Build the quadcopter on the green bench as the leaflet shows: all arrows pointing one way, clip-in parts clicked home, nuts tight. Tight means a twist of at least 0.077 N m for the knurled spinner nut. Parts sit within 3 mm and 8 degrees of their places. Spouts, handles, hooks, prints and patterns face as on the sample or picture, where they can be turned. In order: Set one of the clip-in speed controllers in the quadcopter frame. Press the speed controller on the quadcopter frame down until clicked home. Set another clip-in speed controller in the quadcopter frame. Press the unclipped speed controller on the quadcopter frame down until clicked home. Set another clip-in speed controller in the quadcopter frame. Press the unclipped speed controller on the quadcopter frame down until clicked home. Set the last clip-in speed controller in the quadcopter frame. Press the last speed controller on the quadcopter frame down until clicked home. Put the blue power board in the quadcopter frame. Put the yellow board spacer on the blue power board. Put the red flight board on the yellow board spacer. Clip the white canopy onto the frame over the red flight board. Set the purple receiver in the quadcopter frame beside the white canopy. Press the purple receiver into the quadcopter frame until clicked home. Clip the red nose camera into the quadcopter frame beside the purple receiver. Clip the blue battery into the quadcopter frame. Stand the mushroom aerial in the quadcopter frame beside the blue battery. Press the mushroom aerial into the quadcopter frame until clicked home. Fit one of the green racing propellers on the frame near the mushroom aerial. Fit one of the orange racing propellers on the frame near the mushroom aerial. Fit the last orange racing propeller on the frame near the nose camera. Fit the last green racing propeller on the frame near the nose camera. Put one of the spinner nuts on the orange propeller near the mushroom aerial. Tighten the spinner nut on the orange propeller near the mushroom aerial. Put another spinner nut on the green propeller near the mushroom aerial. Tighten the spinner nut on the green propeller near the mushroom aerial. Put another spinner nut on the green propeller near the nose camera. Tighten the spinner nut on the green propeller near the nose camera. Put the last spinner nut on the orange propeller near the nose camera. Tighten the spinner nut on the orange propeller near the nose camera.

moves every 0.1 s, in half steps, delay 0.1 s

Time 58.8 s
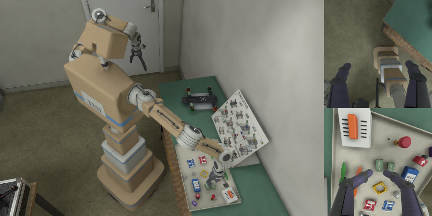C549 R579810374500600501408500460024t500480646i500520647e534707385 L459753575500600500578500437126t500575646i500426647e406664580

R499506495
hold
hold
hold
hold
hold
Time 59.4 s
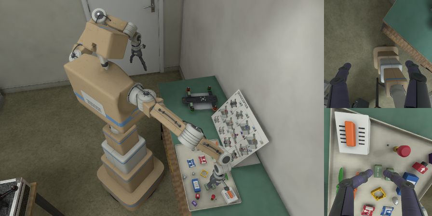C549 R579812372500600500408500460024t500480646i500520647e536707386 L459753575500600500577500437126t500575646i500426647e406664580

hold
hold
R495494501
hold
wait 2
R497496501500510500500t500490500i500509500
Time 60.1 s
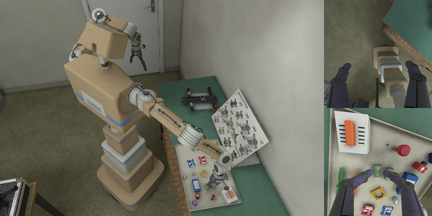C549 R579812372500600500409500460024t500480646i500520647e536707386 L459753575500600500577500437126t500575646i500426647e406664580

R496498502500524500500
R496498502500542500500t500493500e508494507
R496496502500558500500
R495496501500566500500e506492506
R496496502499570497500i500501500
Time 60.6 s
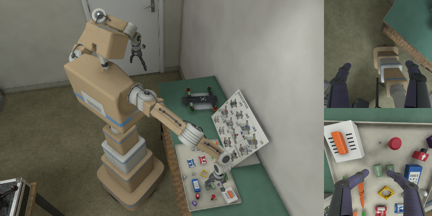C549 R579812372500600500400500493042t500470646i500529647e536707387 L459753575500600500577500437126t500575646i500426647e406664580

R495498501498570499500e509492505
R496498502500572500500
R495500504500570500500
R498498503501572498500
R495498501501572498500
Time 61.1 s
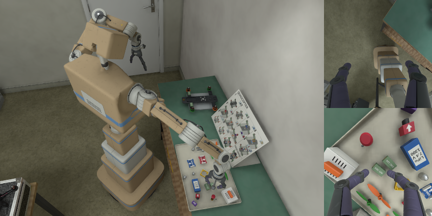C549 R579813373500600500415500553042t500470646i500529647e537705387 L459753575500600500578500437126t500575646i500426647e406664580

R495498501500570500500
R496500502500564500500
R496500502500556500500e509500508
R497502501500536500500
R496506500500520500500
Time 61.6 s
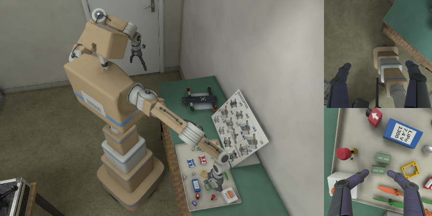C549 R578814373500600500457500590042t500470646i500529647e537705387 L459753575500600500578500437126t500575646i500426647e406664580

R497510501
R496510502t500505500i500495500
hold
R497500501t500505500i500495500
Rt500505500i500494500
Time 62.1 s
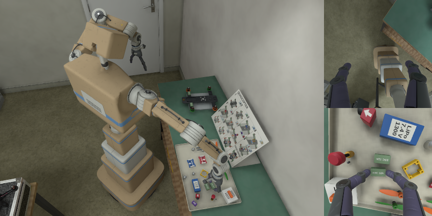C549 R578817374500600500462500593035t500474646i500526647e538706389 L459753575500600500577500437126t500575646i500426647e406664580

R496496500t500503499i500495498
Rt500504499i500492498
Ri500493498
Rt500506498i500492498
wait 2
R497494501
R503494502
R507496504
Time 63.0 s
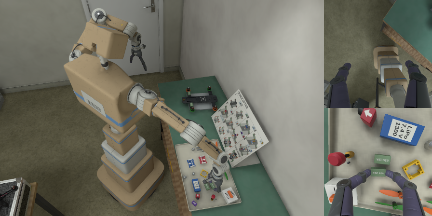C549 R578817373500600500462500593032t500476646i500525647e538706389 L459753575500600500577500437126t500575646i500426647e406664580

R507496504
R507494504t500504499i500494498
Rt500501500i500498500
Rt500499500i500501500
Rt500497500i500503500
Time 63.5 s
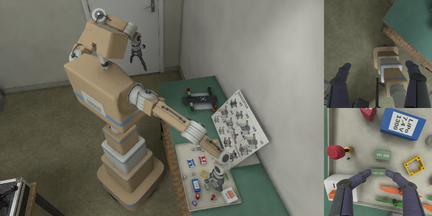C549 R581817374500600500462500593033t500475646i500525647e540707391 L459753575500600500578500437126t500575646i500426647e406664580

Rt500496500i500504500
hold
Rt500498500
hold
Rt500499500
hold
R497494501
R498484499
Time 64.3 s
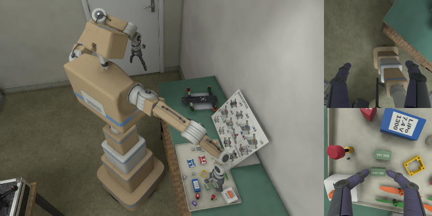C549 R581817374500600500462500593042t500470646i500529647e540707391 L459753575500600500578500437126t500575646i500426647e406664580

R497474501500502500500t500505500i500494500
R496476500500508500500
R496484500500516500500t500505500i500494500
R497490501500532500500i500496499
R497494501500548500500t500505499i500493498
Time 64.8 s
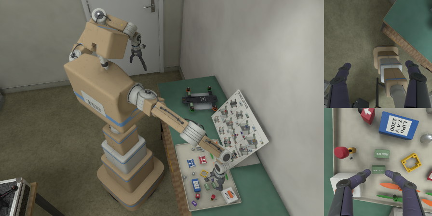C549 R581813374500600500468500595032t500475646i500524647e538706389 L459753575500600500577500437126t500575646i500426647e406664580

R497494501500558500500t500502499i500497499
R496494500500562500500t500501500i500501500
R496494500500566500500t500499501i500503501
R496494500500564500500
R497494501500564500500
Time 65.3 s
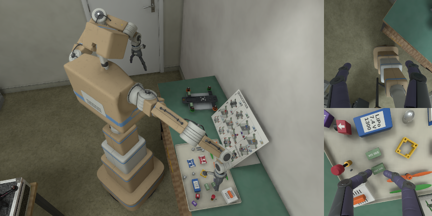C549 R581812374500600500519500598027t500478646i500521646e538706389 L459753575500600500577500437126t500575646i500426647e406664580

R497494501498566499500
R497494501498564499500
R496494500501564498500
R496494500501562498500
R497496501500562500500
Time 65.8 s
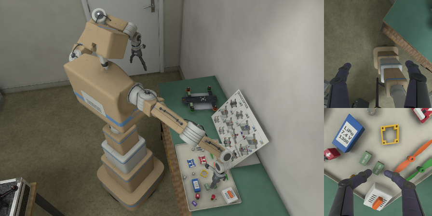C549 R581812374500600500569500572028t500477646i500522646e538706388 L459753575500600500578500437126t500575646i500426647e406664580

R497496501500552500500
R496494502500538500500e505496503
R496496500500522500500
R496500500
R497498501500502500500
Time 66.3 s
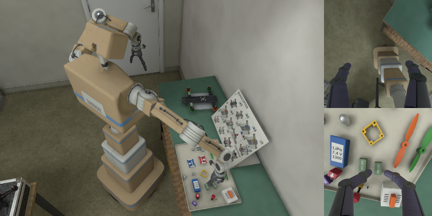C549 R580812374500600500592501539028t500477646i500522646e538706388 L459753575500600500578500437126t500575646i500426647e406664580

hold
hold
hold
R497506501
R497518501501498498500
R496518500
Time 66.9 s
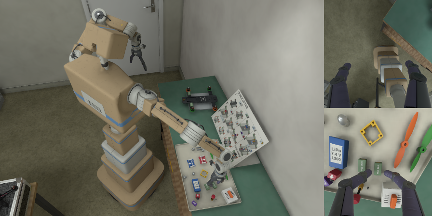C549 R581813374499600500593501538028t500477646i500522646e538706389 L459753575500600500578500437126t500575646i500426647e406664580

R496512500t500506500i500495500
R496504500
R497500501t500506500i500495500
Rt500506500i500495500
Rt500502499i500498499
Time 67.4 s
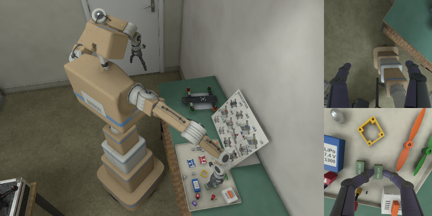C549 R581817374500600500592500538019t500483646i500518647e540707391 L459753575500600500577500437126t500575646i500426647e406664580

Rt500506497i500492497
Rt500509495i500486494
R496494500t500511496i500484494
R495480501i500484494
R493468508
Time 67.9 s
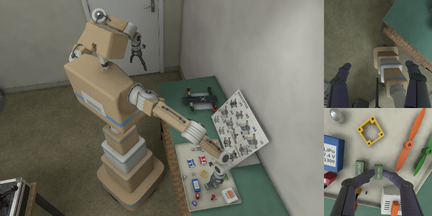C549 R581817374500600500592500538015t500485645i500517646e540707391 L459753575500600500578500437126t500575646i500426647e406664580

R487464525
R480468546
R471474569
R466476589
R464474597
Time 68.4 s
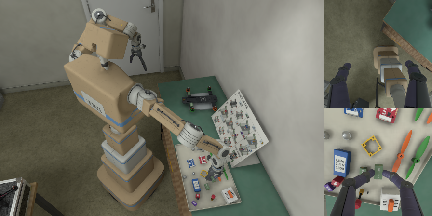C549 R577810384500600500592500538015t500485646i500517646e534703384 L459753575500600500578500437126t500575646i500426647e406664580

R462472600
R462470600
R463470599
R466470589
R470470578
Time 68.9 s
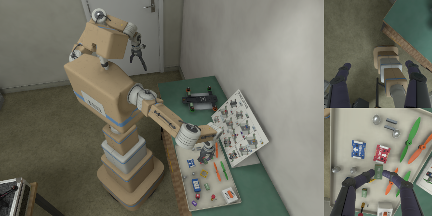C549 R568803409501600500592500538015t500485646i500517646e532702383 L459753575500600500578500437126t500575646i500426647e406664580

R474474564
R479480548
R484484535
R490488522
R494494510
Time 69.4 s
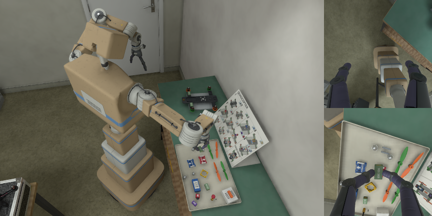C549 R563798425500600500592500538015t500485646i500517646e536702386 L459753575500600500577500437126t500575646i500426647e406664580

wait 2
R496496500
hold
B500500503
B502499511
B504498524
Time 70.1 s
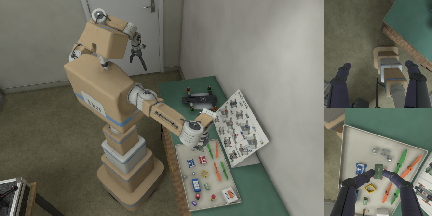C549 R562797427500600500592500539015t500485646i500517646e537702387 L458753575500600500578500437126t500575646i500426647e406664580

B506498536
B507497548
B509497558
B511496567
B512496573
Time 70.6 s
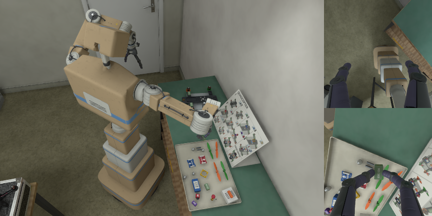C549 R571797448500600500586500551015t500485646i500517646e551702406 L447753580500600500586500449126t500575646i500426647e395664577

B512496578
B513496581
R497496498 B513495581
B512495578
B511496572
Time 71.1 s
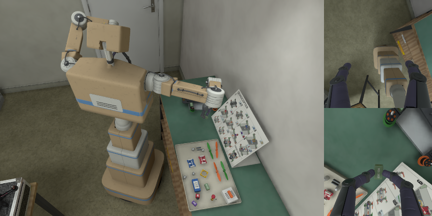C549 R579797494500600500568500573015t500485646i500517646e572702447 L423753586500600500597500475126t500575646i500426647e374664569

B511497567
B509497557
B507497546
B506498536
B504499524
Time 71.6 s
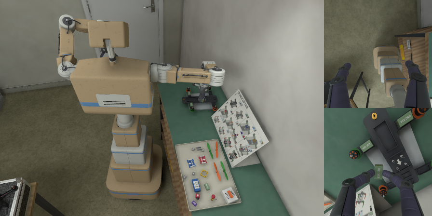C549 R576797531500600500550500587015t500485646i500517646e580702484 L404753586500600500600500497126t500575646i500426647e359664558

B501499510
hold
hold
hold
hold
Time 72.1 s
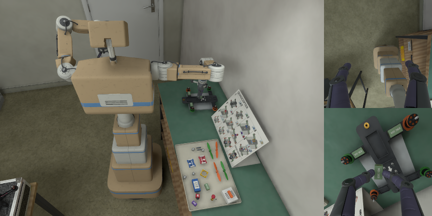C549 R575797537500600500546500589015t500485646i500517646e580702491 L400753585500600500600500501126t500575646i500426647e357664555

R502496504500494500500
R509498508500488500500
R513498513501474498500
R516498516501460498500
R519498518500446500500
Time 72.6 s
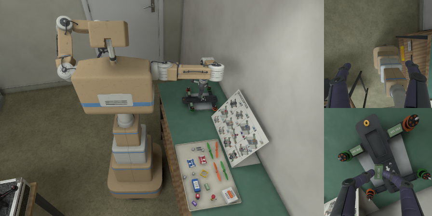C549 R577797539500600500537500593015t500485646i500517646e580702492 L400753585500600500600500501126t500575646i500426647e357664555

R523498523500436500500
R528500528501430498500
R531500530501430498500
R535500532500428500500
R535500535500430500500
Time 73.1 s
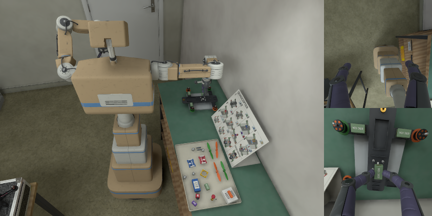C549 R584798546500600500482500598015t500485646i500517646e580704499 L400753585500600500600500501126t500575646i500426647e357664555

R535502535501428498500
R535504532501428498500
R529506529501428498500
R526506527501430498500
R522508522501430498500
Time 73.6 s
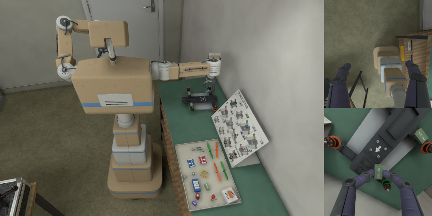C549 R593800555499600500426499568015t500485646i500517646e579707509 L400753585500600500600500501126t500575646i500426647e357664555

R521508519501428498500
R518510517501430498500
R513510513501436498500e492504537
R509510508501448498500
R506508506501462498500
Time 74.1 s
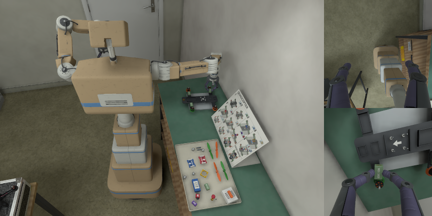C549 R599804561499600500401499512015t500485646i500517646e577709518 L400753585500600500600500501126t500575646i500426647e357664555

R502510501500478500500
R502508501500490500500
hold
hold
hold
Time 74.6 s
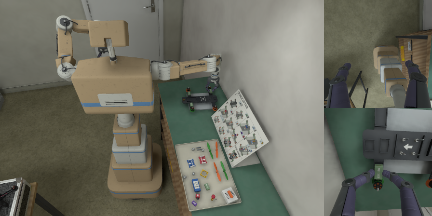C549 R600806562499600500400499493015t500485646i500517646e576710521 L400753585500600500600500501126t500575646i500426647e357664555

R498498496t500511495i500482493
R496502495500498500500t500512495i500481492
R496504495498496499500
R498504496
R498504496
R498506496
